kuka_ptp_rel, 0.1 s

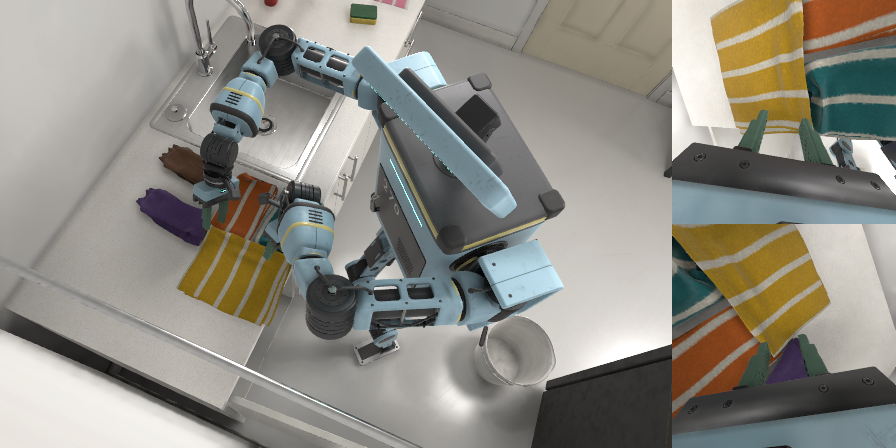R joints 89 55 -95 103 87 -49 -71, 495 -209 996, 30 42 -86, 81 37 46, 40. L joints 100 -8 -108 96 71 -87 42, 368 -83 987, 40 15 -90, -82 -38 -43, 44. Torso joints 522. Base. Camera 465 394 2173, -21 -38 -90, -94 34 7

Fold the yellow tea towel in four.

R: PTP_REL {A1 0.21, A2 -0.33, A3 -0.10, A4 0.67, A5 -1.27, A6 -0.65, A7 5.26}
L: PTP_REL {A1 0.60, A2 1.29, A3 -0.36, A4 -0.09, A5 0.76, A6 2.28, A7 -4.60}
L: GRIP(44.6)
